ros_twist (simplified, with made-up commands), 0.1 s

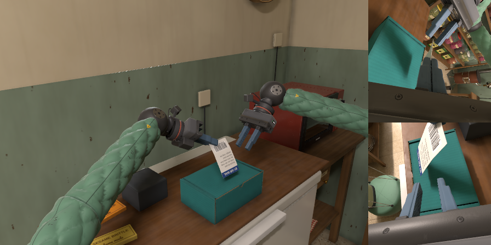R 666 -366 194, 9 71 -70, 99 -12 0, 28. L 717 -264 224, -46 -77 -45, -76 9 64, 0. Base. Camera 230 390 594, 64 -69 -35, -74 -67 -3

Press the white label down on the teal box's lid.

right_twist: {linear: {x: 0.000, y: 0.000, z: 0.000}, angular: {x: 0.00, y: 0.00, z: 0.00}}
right_gripper: {position: 0.028}
left_twist: {linear: {x: -0.049, y: -0.036, z: -0.034}, angular: {x: 0.00, y: 0.00, z: 0.00}}
left_gripper: {position: 0.000}
cmd_vel: {linear: {x: 0.000, y: 0.000}, angular: {z: 0.00}}
